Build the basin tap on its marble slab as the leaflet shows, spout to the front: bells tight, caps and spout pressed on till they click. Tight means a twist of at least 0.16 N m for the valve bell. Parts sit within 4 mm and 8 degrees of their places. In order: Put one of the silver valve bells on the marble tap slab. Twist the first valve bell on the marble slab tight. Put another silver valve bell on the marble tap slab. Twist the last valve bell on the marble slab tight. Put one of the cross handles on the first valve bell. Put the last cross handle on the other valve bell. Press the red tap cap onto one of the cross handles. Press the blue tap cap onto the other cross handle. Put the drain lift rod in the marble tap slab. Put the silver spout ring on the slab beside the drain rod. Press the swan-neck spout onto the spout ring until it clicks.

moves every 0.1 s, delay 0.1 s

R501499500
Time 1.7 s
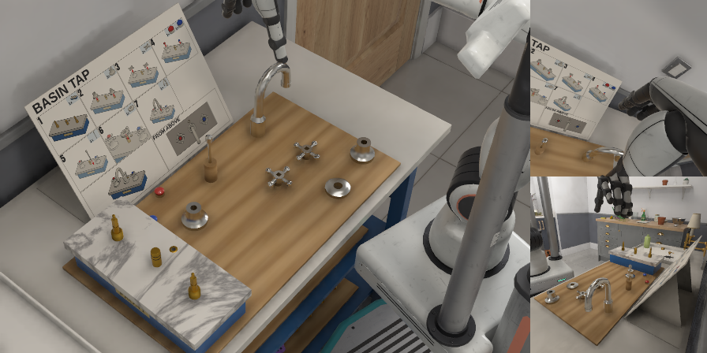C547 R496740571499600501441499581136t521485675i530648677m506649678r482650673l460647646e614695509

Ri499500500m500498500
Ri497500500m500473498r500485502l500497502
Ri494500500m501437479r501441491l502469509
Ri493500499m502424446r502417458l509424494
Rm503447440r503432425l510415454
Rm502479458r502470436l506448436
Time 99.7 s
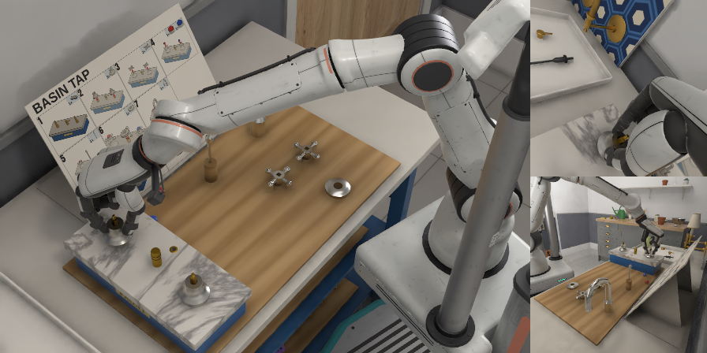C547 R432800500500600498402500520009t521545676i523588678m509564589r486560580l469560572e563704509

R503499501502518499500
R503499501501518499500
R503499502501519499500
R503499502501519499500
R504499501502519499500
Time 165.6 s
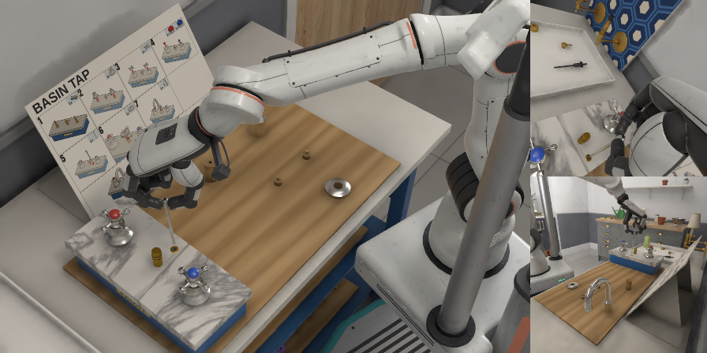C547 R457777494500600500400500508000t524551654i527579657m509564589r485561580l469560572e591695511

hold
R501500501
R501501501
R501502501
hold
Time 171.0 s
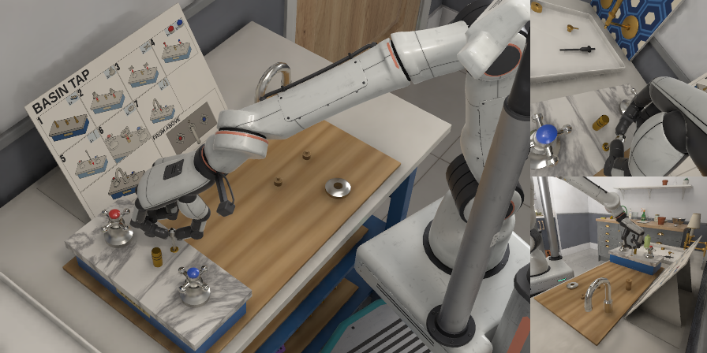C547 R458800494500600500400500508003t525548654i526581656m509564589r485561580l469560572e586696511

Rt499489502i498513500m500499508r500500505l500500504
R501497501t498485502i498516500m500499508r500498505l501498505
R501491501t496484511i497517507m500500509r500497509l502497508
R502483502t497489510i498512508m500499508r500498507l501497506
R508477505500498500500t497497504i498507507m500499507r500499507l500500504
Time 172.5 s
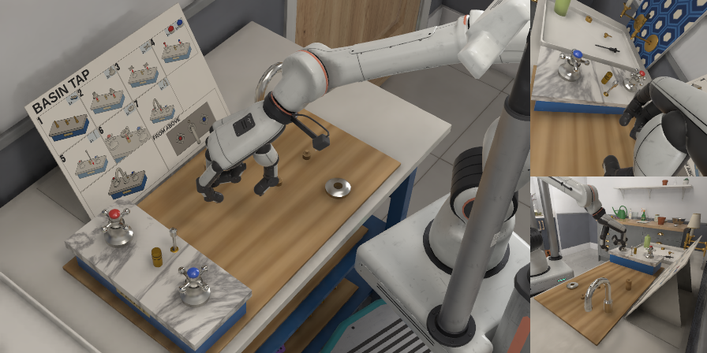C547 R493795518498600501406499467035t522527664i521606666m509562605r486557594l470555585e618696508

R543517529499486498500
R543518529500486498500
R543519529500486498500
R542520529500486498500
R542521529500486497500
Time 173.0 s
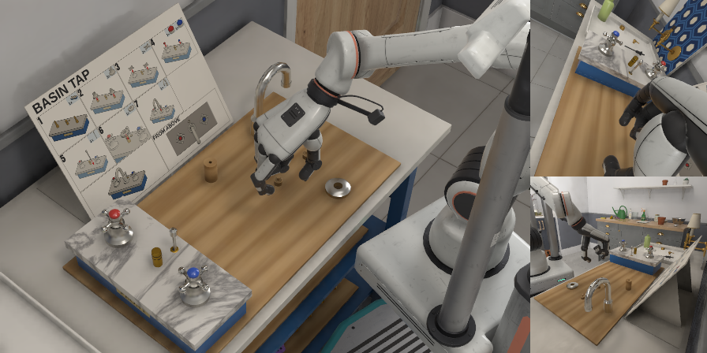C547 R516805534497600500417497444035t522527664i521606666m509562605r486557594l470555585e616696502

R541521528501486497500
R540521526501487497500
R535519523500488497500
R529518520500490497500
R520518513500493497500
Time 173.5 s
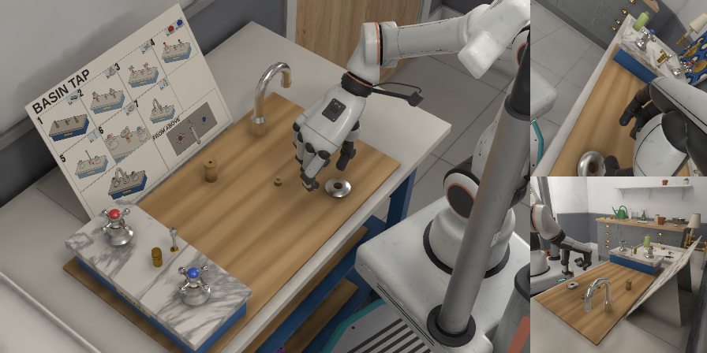C547 R536815547497600500433498426035t522527664i521606666m509562605r486557594l470555585e606695508

R512517507500496497500
R506512503
hold
R501500500501500499500
hold
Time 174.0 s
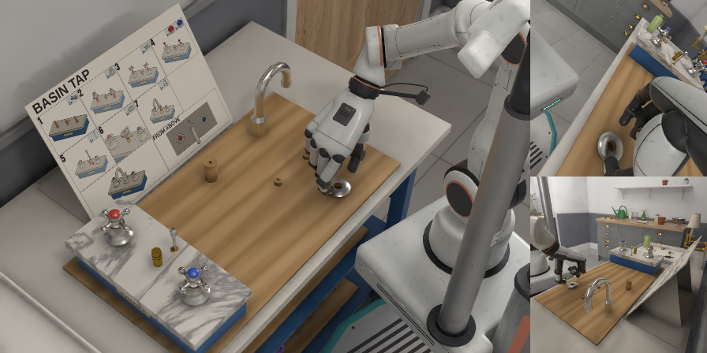C547 R541821550499600499437499422035t522527664i521606666m509562605r486557594l470555585e603694512

hold
R500503501
R499507502501500499500
R499511502
R500512501
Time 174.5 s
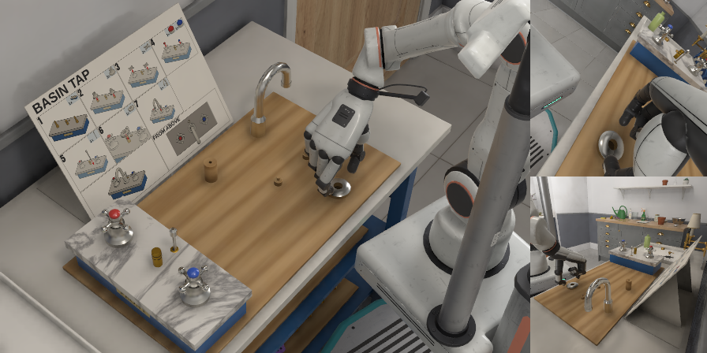C547 R540823551501600501437501423035t522527664i521606666m509562605r486557594l470555585e602694514

R501511500
R501508500
R501505500
hold
hold
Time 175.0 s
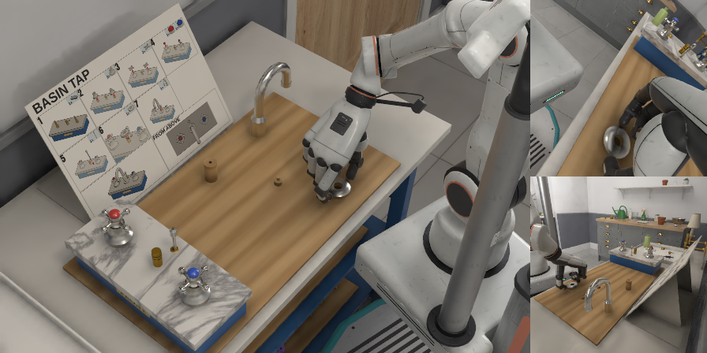C547 R540828551501600501437501423035t522527664i521606666m509562605r486557594l470555585e600695517

R500503500t500501498i501498497
R499506500t502505491i502495491
R500508500i502495492
R500507499t501504494i501496495
Rt499499502i500496499
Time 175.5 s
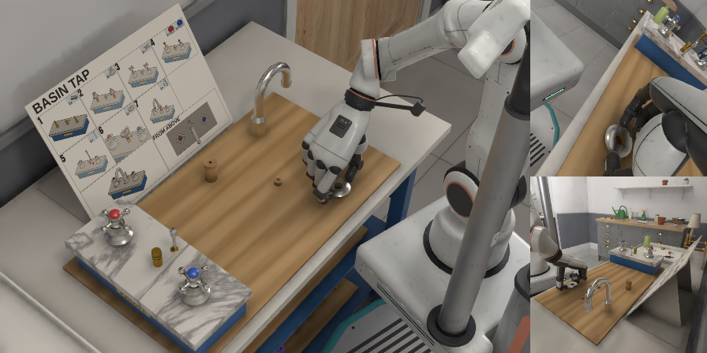C547 R540831551501600501437501423028t523532655i523601657m509562605r486557594l470555585e598695519

Rt499502503i500497500m500500499r500500499l500500499
R501500500m500500497r500500497l500501497
R501500501t500504498i501496499m500500496r500500496
R500499501m500500496r500501496l501501497
R500499500
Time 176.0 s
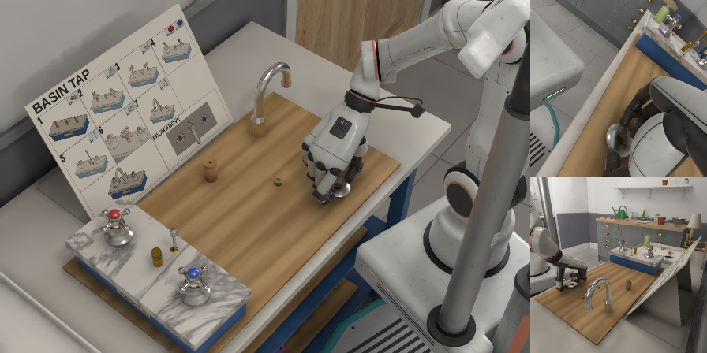C547 R540830551501600501437501423027t523533656i523600657m509562602r486557591l469556582e599695518

R501498500
R501498500
R501498500t501505499i500495499m500500499r500500499l500500499
R500498500
Rt501507498i501494498m500500498r500500498l500500499
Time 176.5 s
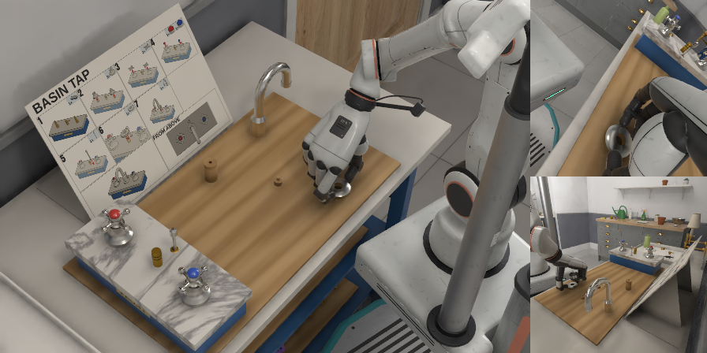C547 R540829551501600501437501423026t523533655i523599657m509562599r486558589l470557580e599695518

Ri501493498r500501498l501500499
Rt500508497i501492497m500500498r500501498l501500498
Rm500500498r500501498
Rt501509497i502491497m500501498r500501498l500501498
hold
Rt501510497i502490496m500500498r499501498l500501498
hold
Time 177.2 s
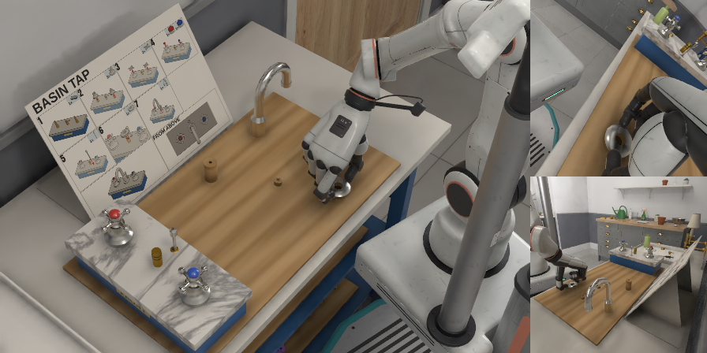C547 R540829551501600501437501423026t524533655i524599657m509563595r486559584l469558576e599695518

Rt500512497i501489496m500500498r500501498
hold
Rt501513496i502487496m500501498r500501498l501500498
hold
R500498500t501514495i502486495m500501497r499501498l500501498
R500494500
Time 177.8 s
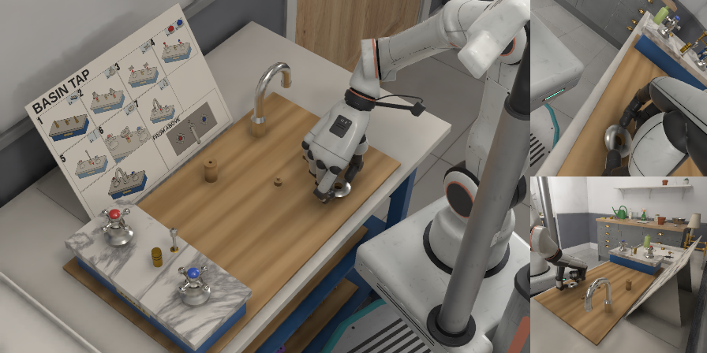C547 R540829551501600501437501423026t524533656i524598657m509563592r486560582l469558574e599695518

R500491500
R500489499
R498487498t501515495m500500499r500501498l500500499
R494484496500501500500
R488482491500503500500
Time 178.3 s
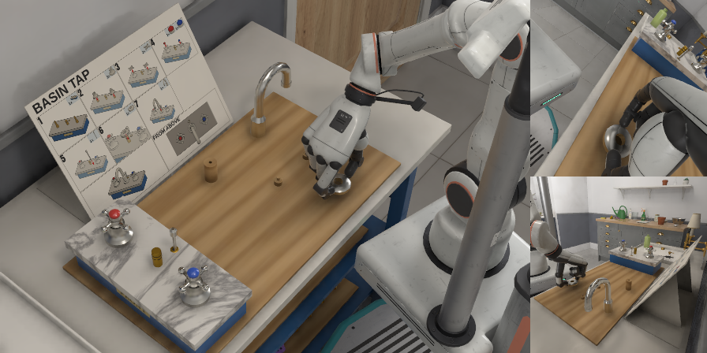C547 R539824550500600501437501423026t524533656i523598657m509564590r485561580l468559573e603694513

R481481485499505500500
R473481480499507500500
R467480476500508500500
R464479473500509501500
R462478471500510502500
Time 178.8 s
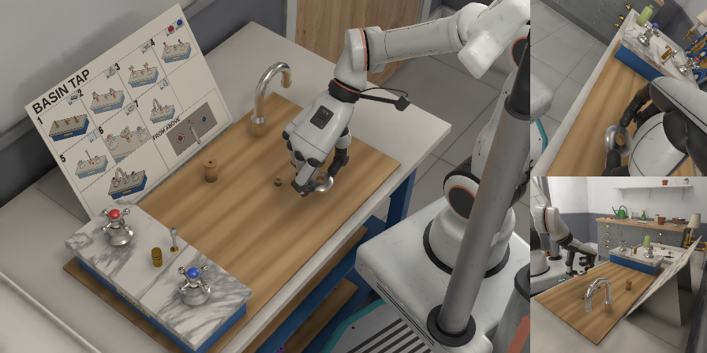C547 R525814540502600501428502430026t524533656i523598657m509564589r486561579l468559572e610695507

R462479471500510502500
R462479471499510502500
R461479471499510502500
R461480471499510502500
R461480471500510503500
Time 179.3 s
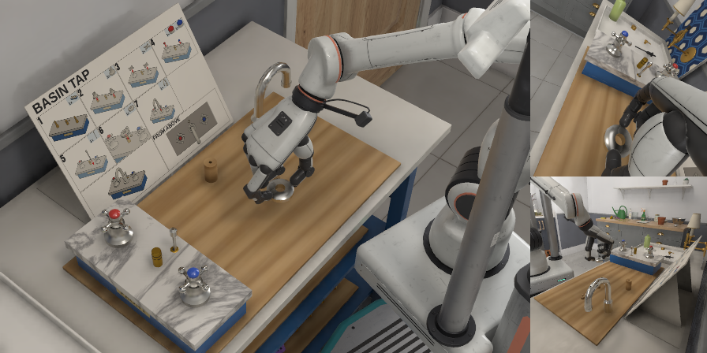C547 R504803524503600501417503445026t524533656i523598657m509564589r486561579l468559572e613695509

R461481472500510503500
R461481471499510502500
R460482471499510502500
R459482470500510503500
R459483470500510503500
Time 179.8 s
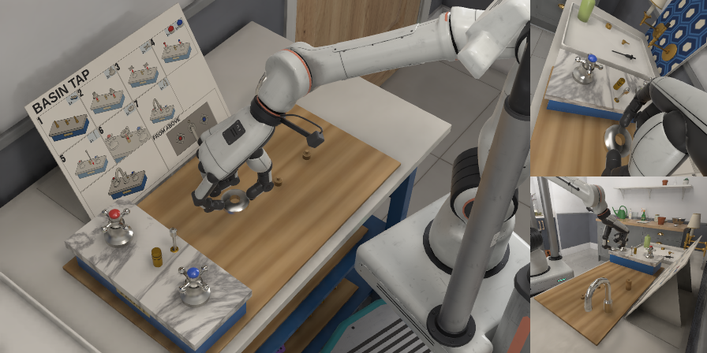C547 R483793508502600501408503462026t524533656i523598657m509564589r486561579l468559572e605695513

R460485470500510502500
R459489470500510502500
R460495471500510502500
R462502473500510502500
R469510477500508502500
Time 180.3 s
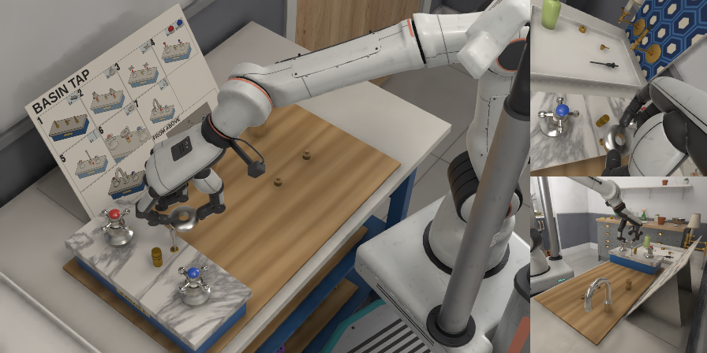C547 R461788492502600501402502480026t524533656i523598657m509564589r486561579l468559572e588696512

R478519484500505502500
R488522491500503502500
R495521497
R499514500
Rt500515495i502485494
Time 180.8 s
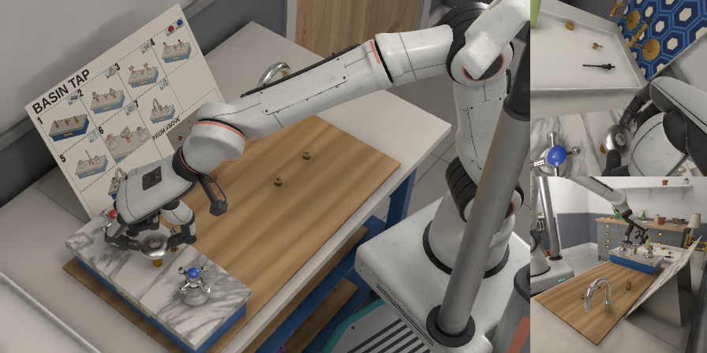C547 R452797485501600501401501487026t524533656i523598657m509564589r486561579l468559572e579698509

hold
hold
hold
hold
R501500501
R501500502
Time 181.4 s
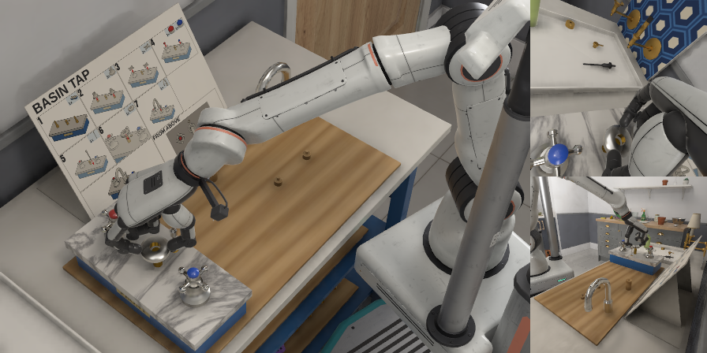C547 R452798485500600501401501487026t524533656i523598657m509564589r486561579l468559572e579698509

R501502502
R501504501
R501505500
R501505500
R501505500
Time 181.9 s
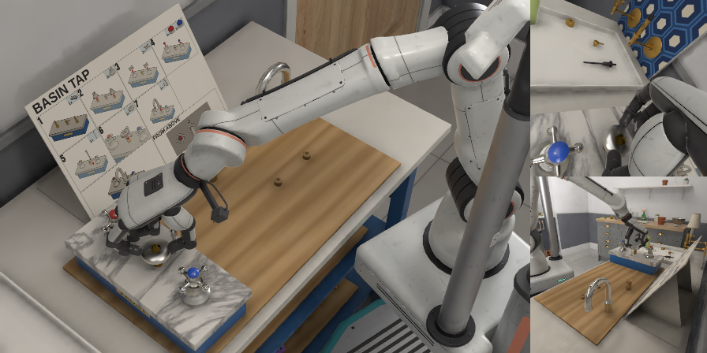C547 R452801486500600501401501487026t524533656i523598657m509564589r486561579l468559572e579698509

R501505501
R501504501
R501505500
R501505500
R501505500
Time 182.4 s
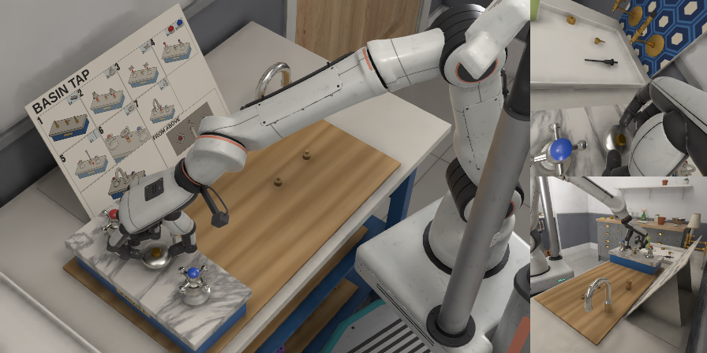C547 R452804486501600501401501487026t523533656i523598657m509564589r486561579l468559572e577698509

R501504501
R501504501
R501504500
R501505500
R501505500
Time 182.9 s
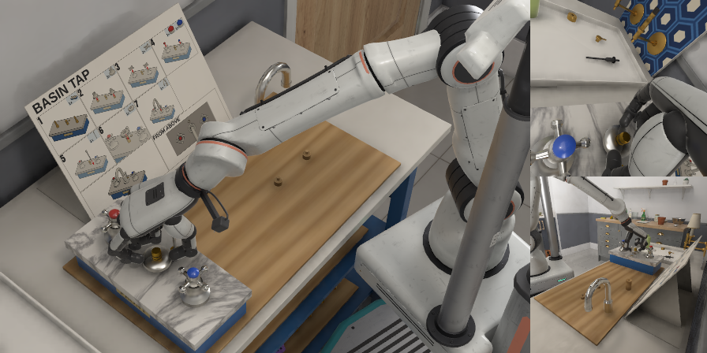C547 R452807486500600501401501487026t523533656i523598657m509564589r486561579l468559572e576698509

R501505501
R501504500
R501504500
hold
hold
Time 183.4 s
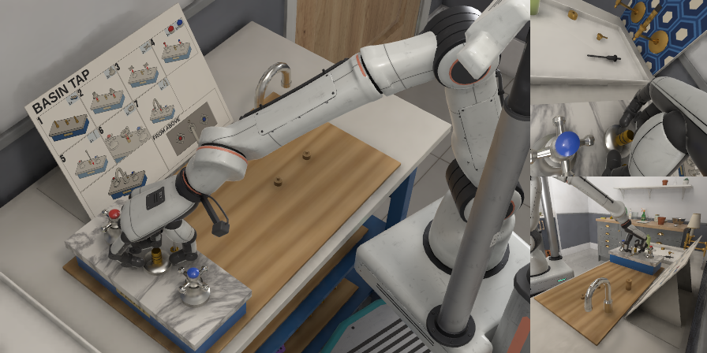C547 R452809486500600501401500487026t523533656i523598657m509564589r486561579l468559572e575699509

R501499501
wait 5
Rt500508498i501492497
R501498500t500501500i500499500
Rt500499500i500501500
Rt500498500i500502500
Rt500497500i500503500
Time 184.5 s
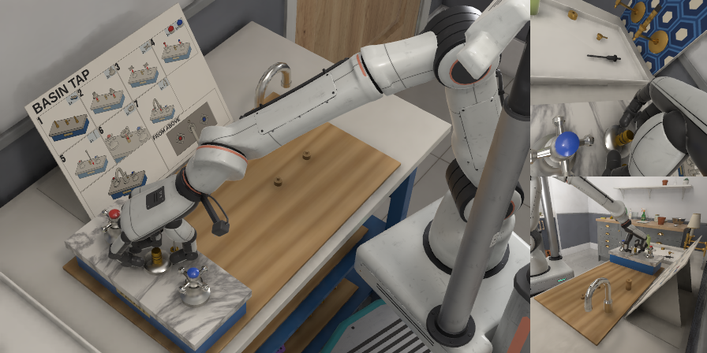C547 R452809486500600501401501487028t523532656i523599657m509564589r486561579l468559572e575699509

R501498501t499496503i499505503m500499506r500498505l501498504
R501497501t499498503i499503503m500499508
R501495500m500500508r500497509l501497508
R501491500t500501500m499500508r500499506l501499505
R501486500m499499507r500500505l501500504
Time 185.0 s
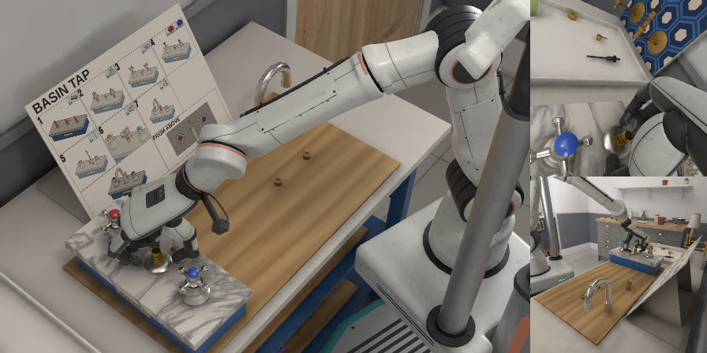C547 R452807486500600501401501487032t522529659i522603660m509563599r486558588l469556580e576698509

R501479501m500499506r500500503l501500502
R500473501r500500503l501500502
R500469500l500500503
R500468500r500499502l500500502
R501471500
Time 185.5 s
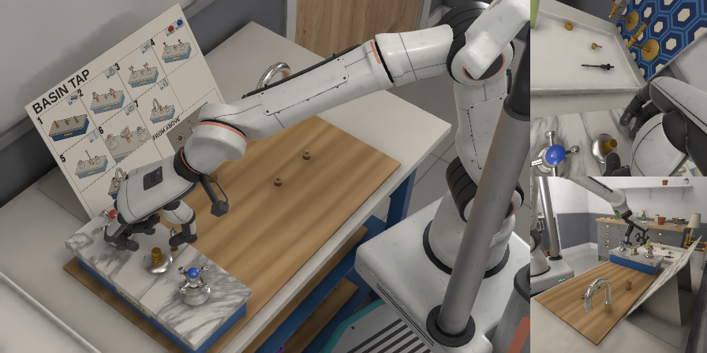C547 R452793486500600501401500487031t523530658i522603660m509562605r486558592l469556584e581697510

R501477501r500499501l501499501
R501486500
R501495500r500500501
hold
hold
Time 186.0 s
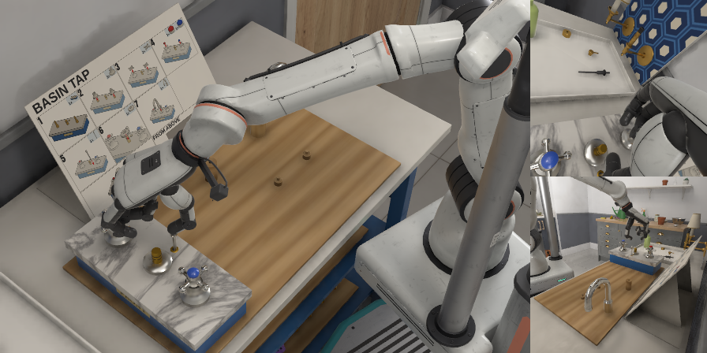C547 R452786486500600501401501487031t523530658i522603660m509562605r486557594l470555585e583697510

hold
Rt501497505i500505506m499500506
Rt501484514i502520515m498502528
Rt500470518i507535517m498531559
Rt500465512i509535509m500576562
Rt500472502i508518501m502573538
Rt499487498i505508498m502552510
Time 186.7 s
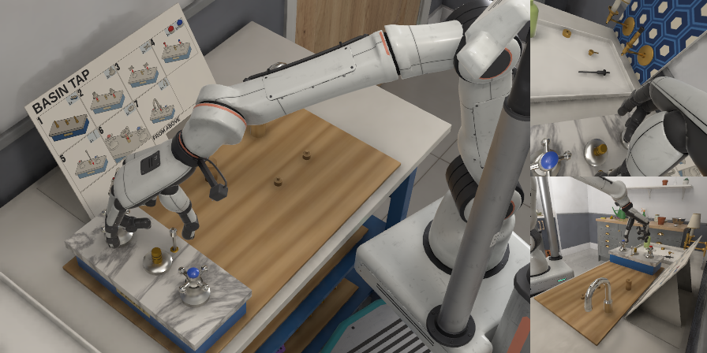C547 R452786486500600501401501487114t523494677i530644678m507614676r486557594l470555585e583697510

Rt498494498m501522500
hold
Rm500503500
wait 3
R501499502t500502501i500499501
R503495506500501500500t500512502i500490502m500494500
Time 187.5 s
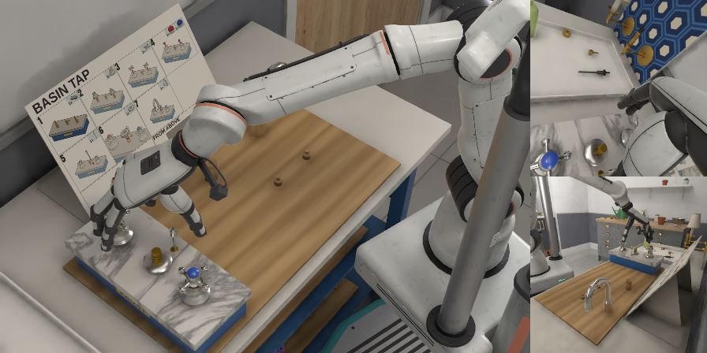C547 R452786486500600501401501487136t521485675i534649677m509649678r486557594l470555585e583697510

R506490512500502500500t500517501i500484501m500488499
R510487519500504500500m500489500
R514487527500505500500t500510499i500491499m500488500
R518489535500507500500t500511500i500490500m500487500
R521490542500508500500t500514500i500487500m500488500
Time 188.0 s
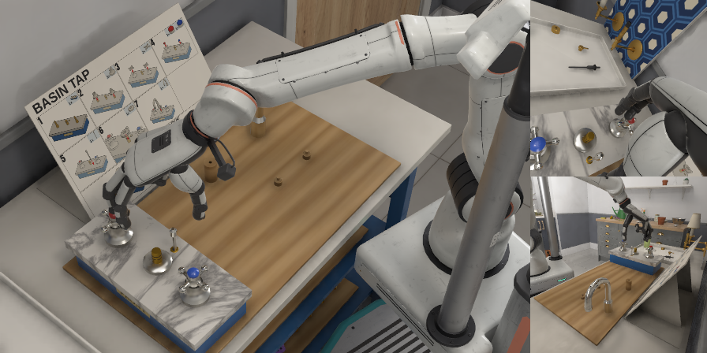C547 R457781498500600500400500495101t521506676i533628678m509630678r486557594l470555585e591695512

R523491546500508500500t500514500i500487500m500488500
R523492546500508499500t500511500i500488500m500488500
R524492547501509499500t500510500i500488500m500488500
R523492547501509499500t500509500i500488500m500488500
R523493546501509499500t500508500i500488500m500488500
